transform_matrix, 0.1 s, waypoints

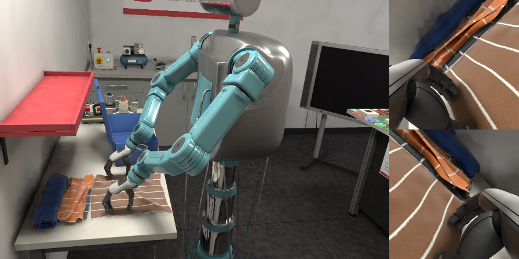R 417 -158 20, 0 0 -100, 100 -2 0, 50, tips 15 14 124, 21 79 125, 4 79 125. L 414 81 19, 0 0 -100, -100 3 0, 50, tips 15 -14 124, 21 -79 126, 4 -79 126. Base. Camera 405 1156 768, -21 -90 -37, -98 20 6
right matrix: 0.023 1.000 0.000 0.417 1.000 -0.023 0.003 -0.158 0.003 0.000 -1.000 0.020; gripper: 0.050; thumb: 0.015 0.014 0.124; index: 0.021 0.079 0.125; middle: 0.004 0.079 0.125
left matrix: -0.028 -1.000 0.002 0.414 -1.000 0.027 -0.005 0.081 0.005 -0.002 -1.000 0.019; gripper: 0.050; thumb: 0.015 -0.014 0.124; index: 0.021 -0.079 0.126; middle: 0.004 -0.079 0.126
base: 0.000 0.000 0.000

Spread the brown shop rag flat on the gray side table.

right matrix: 0.023 1.000 0.008 0.417 1.000 -0.023 0.004 -0.158 0.004 0.008 -1.000 0.016
left matrix: -0.027 -1.000 0.005 0.414 -1.000 0.027 -0.007 0.081 0.007 -0.005 -1.000 0.016; index: 0.021 -0.080 0.125
